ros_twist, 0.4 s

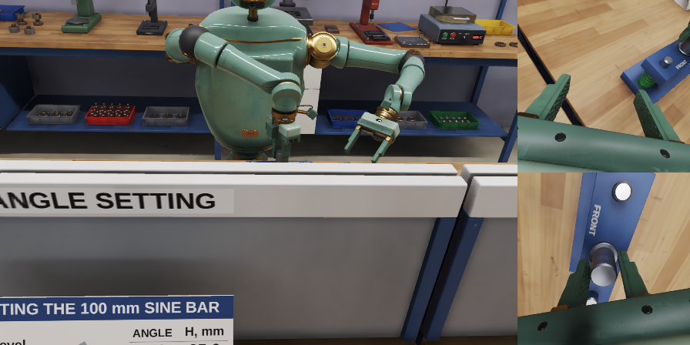R 490 72 143, 0 -1 -100, 89 45 0, 35. L 496 307 162, 57 -57 -59, -71 -70 0, 80. Base. Camera 1632 -77 806, -85 7 -53, 5 100 4

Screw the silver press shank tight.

right_twist: {linear: {x: 0.000, y: -0.002, z: 0.016}, angular: {x: 0.00, y: 0.00, z: 0.00}}
right_gripper: {position: 0.037}
left_twist: {linear: {x: 0.000, y: 0.000, z: 0.000}, angular: {x: 0.00, y: 0.00, z: 0.00}}
left_gripper: {position: 0.080}
cmd_vel: {linear: {x: 0.000, y: 0.000}, angular: {z: 0.000}}
